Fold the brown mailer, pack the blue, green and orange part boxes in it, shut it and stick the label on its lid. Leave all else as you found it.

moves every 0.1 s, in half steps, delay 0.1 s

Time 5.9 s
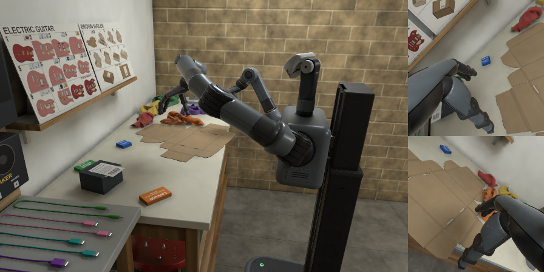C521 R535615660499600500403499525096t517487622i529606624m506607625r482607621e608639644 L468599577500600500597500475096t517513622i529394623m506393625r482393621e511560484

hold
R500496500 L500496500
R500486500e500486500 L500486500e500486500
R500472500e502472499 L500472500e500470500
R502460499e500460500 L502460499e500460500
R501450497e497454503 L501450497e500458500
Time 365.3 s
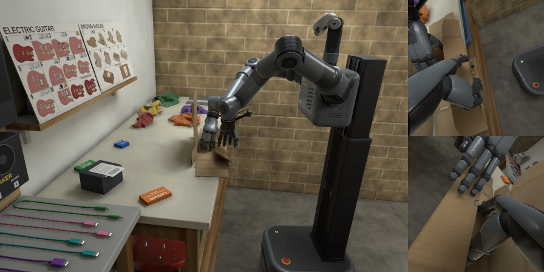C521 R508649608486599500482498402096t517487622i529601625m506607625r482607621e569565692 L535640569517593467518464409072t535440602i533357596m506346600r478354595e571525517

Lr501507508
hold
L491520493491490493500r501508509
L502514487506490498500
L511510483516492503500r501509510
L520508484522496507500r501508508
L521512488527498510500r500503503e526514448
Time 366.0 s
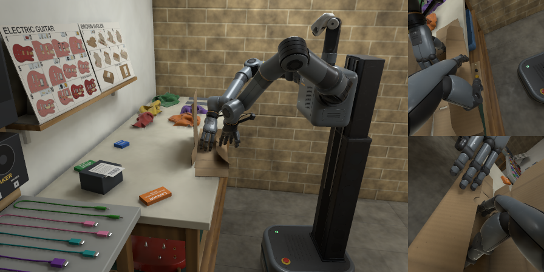C521 R508649609487599499483497402096t517487622i529602625m506607625r482607621e569565693 L538641567512598482522479405072t535440602i533357596m506345600r479361603e577526507

L521522493529498511500r500497496e527532439
L519528493532498512500r499493492e532552429
L521528493533500514500m500499498r499492491
L525528487533500514500r499490488
L530530483532498512500r499492488
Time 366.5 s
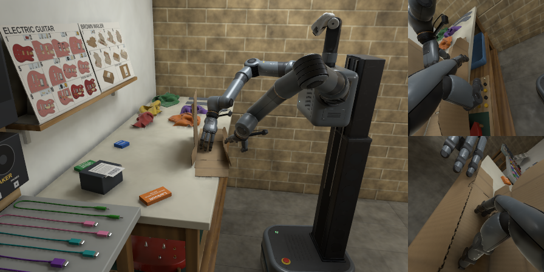C521 R508649609487599499483497401096t517487622i529602625m506607625r482607621e569565693 L545647566499599512522512403072t535440602i533357596m506347601r478353594e588542486

L530526472522498509500m500497496r500496494
L531514455501502504500r500502503
L527502446485506499500
L521492446473506495500m500498497r500501502e524452502
L515488446465506491500m500499498r500502502e522456503
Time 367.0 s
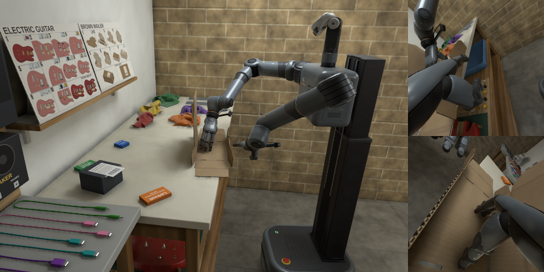C521 R508649608487599499483497401096t517487622i529601625m506607625r482607621e569565693 L554649554496599511519511402072t535440602i533357596m506345600r478352593e602545477

L509484443463508492500e530478496
L506486439463508492500r500503503e528490494
L499486437463508492500m500497496
L492486437462508495500
L488486438462510495500
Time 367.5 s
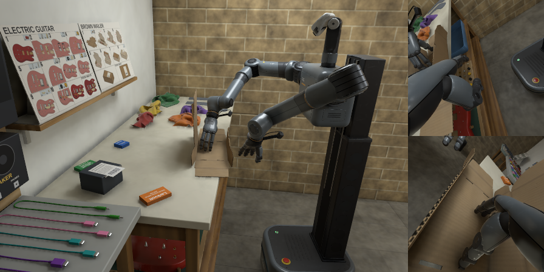C521 R508649608487599499483497401096t517487622i529601625m506607625r482607621e569565693 L556645536502597476511476403072t535440602i533357596m506346600r478356597e609541476

L489488446468508494500e505502496
L492494471482504498500m500499498e503504497
hold
L496502499
Lm500497496
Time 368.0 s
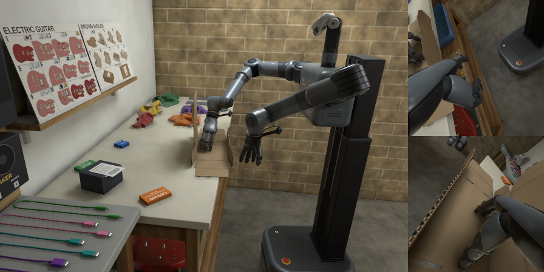C521 R508649608487599499483497401096t517487622i529601625m506607625r482607621e569565693 L555643529502593463507463408071t535440602i533357596m506347602r478356597e610541476

hold
Lm500497496
Rt500500499 Lm500499498
hold
Rt500499499
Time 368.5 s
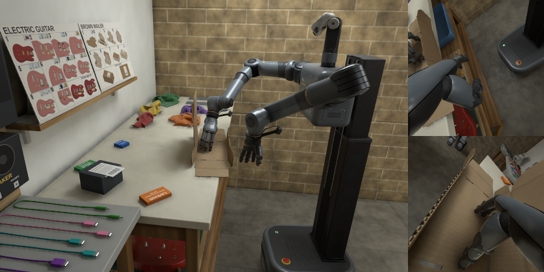C521 R508649608487599499483497401096t517486621i529601625m506607625r482607621e569565693 L555643529502593462507462408072t535440602i533357596m506347601r478356597e610541476

Rt500500501 Lm500497496
hold
hold
Lm500498497
Rt500501500 Lm500499498
L475502501497500499500
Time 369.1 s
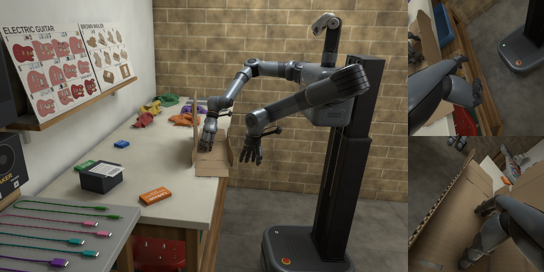C521 R508649608487599499483497401096t517486621i529601625m506607625r482607621e569565693 L555643529502593462507462408072t535440602i533357596m506346600r478356597e610541476

L441502502491500499500m500498497
L421504505491500499500m500497496
L422506507
L428506511e443498531
L431504521r500500501
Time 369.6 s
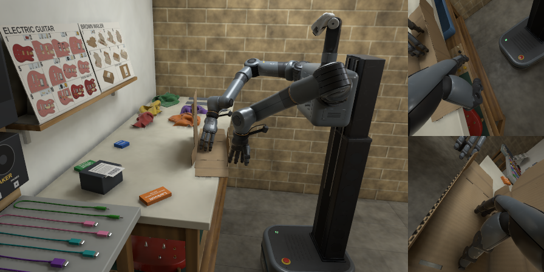C521 R508649608487599499483497401096t517487621i529601625m506607625r482607621e569565693 L539643530503591458507458410072t535440602i533357596m506346600r478356597e593541483

L431502527r500501501
L432502529r500500501
L432502531r500500499
L436504534m500497496r500498498
L452502543m500496493r500499499e459504540
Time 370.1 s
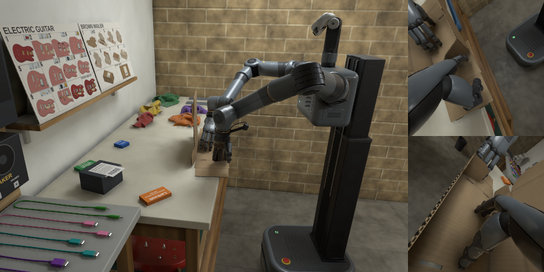C521 R508649608487599499483497401096t517487621i529601625m506607625r482607621e569565693 L521643537503591458507458410072t535440602i533357596m506346601r478357598e579544493

L478502557
L505502562m500496493
L527502558500500500500
L527502539i500499500m500497496r500500499
L512504515i500500501m500499499
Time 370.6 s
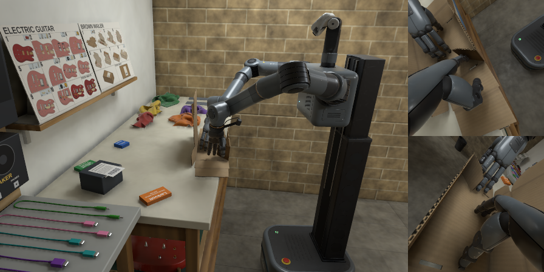C521 R508649608487599499483497401096t517487621i529601625m506607625r482607621e569565693 L521643552503591458507458410073t535440602i533358597m506343597r478355597e574543500

L499504503m500501501r500501500
Li500500499m500503503
L483500476i500498497m500503504
L460498442i500496495m500503504r500499500e509504488
Rt500499499 L454496414502498499500i500497496m500502503e516504479
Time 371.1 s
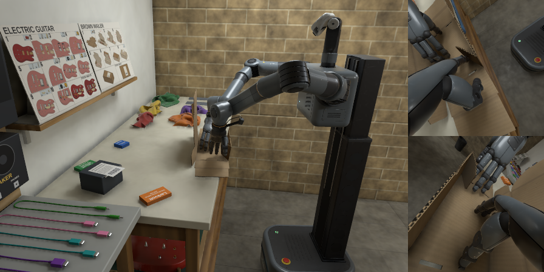C521 R508649608487599499483497401096t517487621i529601625m506607625r482607621e569565693 L520643550503591458507458410073t535440602i533357596m506345599r478356597e575543498

Rt500498498 L465496402506494500500i500500499
Rt500497498 L473496401511488500500i500502502
Rt500500501 L472500404516480503500i500502503
L462504412518474504500
Rt500502502 L451508424518472504500e507518489
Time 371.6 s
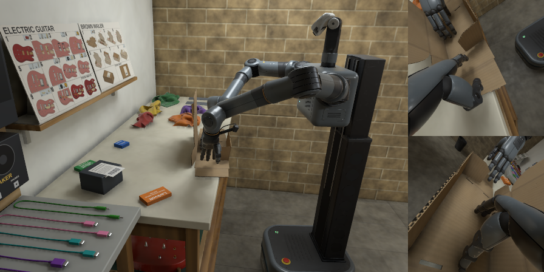C521 R508649608487599499483497402096t517486621i529601625m506607625r482607621e569565693 L511642524506595468519468407072t535440602i533357595m506347602r478355597e583548488

L436514453518470504500
L422522483517472507500
L428524519515476505500
L443522554510484505500
L478514563501494502500
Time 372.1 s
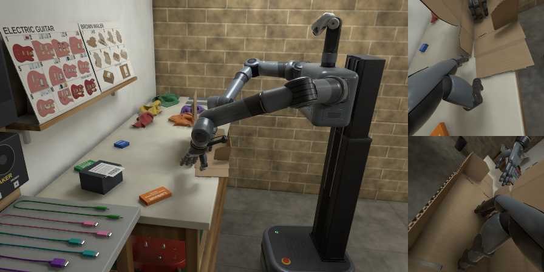C521 R508649608487599499483497401096t517486622i529601625m506607625r482607621e569565693 L495646519507599486543484411072t535440602i533357596m506347602r478355597e576556494

Rt500501501 L521508554490504497500e493474511
L545498537482512492500
L552492522477516489500
L552488520473518489500
L548486527473518490500i500500499
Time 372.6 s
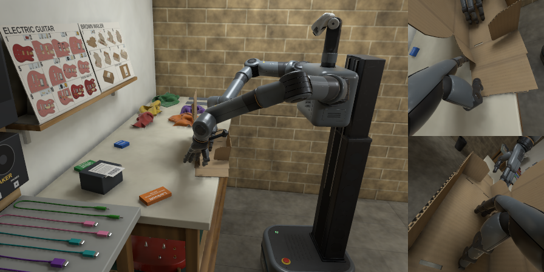C521 R508649608487599499483497401096t517487622i529601625m506607625r482607621e569565693 L503645530511595471535470411072t535440602i533357596m506347602r478355597e576547496

L546488539480520492500i500499498e499464515
L547494549492520494500e501472510
L535496557497520499500i500498497e496482512
L514498563499518498500i500498498e485492522
L500502570501516496500i500501502m500498497e474502533
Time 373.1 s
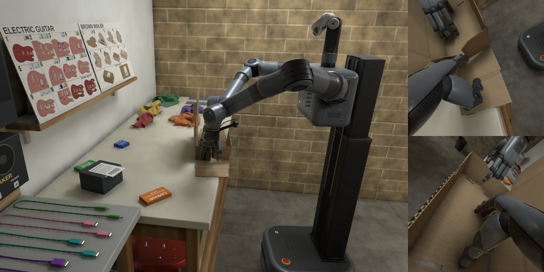C521 R508649608487599499483497401096t517487622i529601625m506607625r482607621e569565693 L514642542507591459519458411072t535440602i534355593m506348603r478355597e575540500

L488504572499514498500i499504506m500496494e468508541
L484500555i499504506m500498496r500498497
L488500526i499505506m500501500r500496494
R500528506t501500499 Li500502502m500502503
Li500499499r500497495
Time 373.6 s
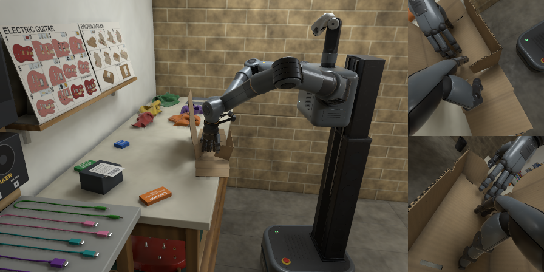C521 R508649608487599499483497401096t517488622i529601625m506607625r482607621e569565693 L513641555505591458512457410071t535440602i533360600m506346599r478355595e570541506

Rt501498499 L502476493502500499500i500497496r500499498
Rt500499501 L510436486504498499500r500502502
Rt499500501 L510438486i500498497r501504506
L504472492i501496494e514482491
Li501496494r501504506
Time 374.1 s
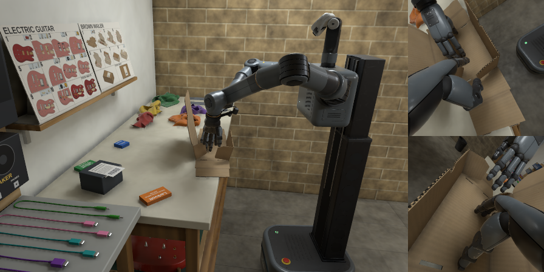C521 R508649608487599499483497401096t517486621i529601625m506607625r482607621e569565693 L516631553505591460513459410071t535440602i533359599m506347601r478356597e575536501

Li501496494r500502503
Lr500500501
Lr500499498
Lr500496494
Rt500501500
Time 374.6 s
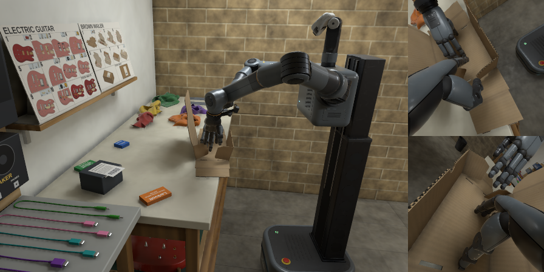C521 R508649608487599499483497401096t517487622i529601625m506607625r482607621e569565693 L516631553505591460513459409072t535440602i533357596m506347601r478358600e575536501

hold
L496504499
Lr499496494
hold
Rt501501500
Lr499496494
Rt501500500
Rt500498499
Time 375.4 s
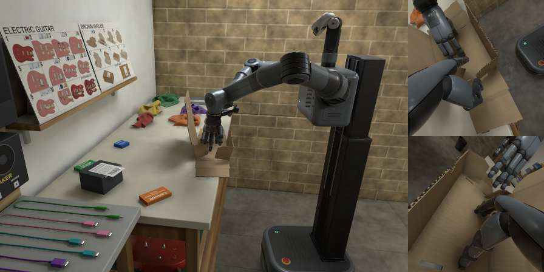C521 R508649608487599499483497401096t517487621i529601625m506607625r482607621e569565693 L516631553505591459513459410072t535440602i533357596m506347601r478355597e575536502

Rt500496498 Lr499496494
hold
Rt500500501
Rt500502502 Lr500496494
hold
Rt500501501 Lr500496494
L495498487r500496494
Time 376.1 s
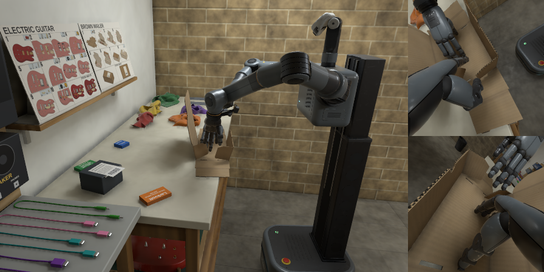C521 R508649608487599499483497401096t517486621i529601625m506607625r482607621e569565693 L516631553505591459513459410072t535440602i533357596m506347601r478353594e575536502

Rt500502501 L496482459497502499500
L498476435497504499500r500496494
Rt499502501 L496490425498506501500r500499499e531498468
L495516427498506501500r500501501e523506475
L496542446499506503500r500502503e510516481
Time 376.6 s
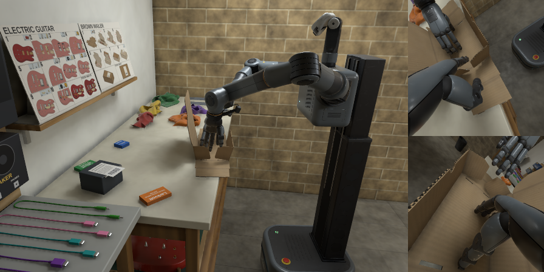C521 R508649608487599499483497401096t517487622i529601625m506607625r482607621e569565693 L516628537503591458509458410072t535440602i533357596m506347601r478351592e582536494

L497560469499506504500r500503504e500520489
L502566493499504504500r500503504e493518498
L504558516499504504500r500502502e487514507
Rt500501500 L504534535499502504500r500502502
L504514547499502504500
